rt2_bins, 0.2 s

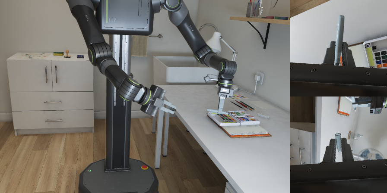R 534 150 188, -19 87 -46, -19 43 88, 12. L 399 435 121, 13 -11 -99, -90 40 -16, 13. Camera 1510 -163 562, -93 19 -31, 19 98 5

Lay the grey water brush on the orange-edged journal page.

0 128 128 128 128 128 128 255 125 165 120 133 138 155 248
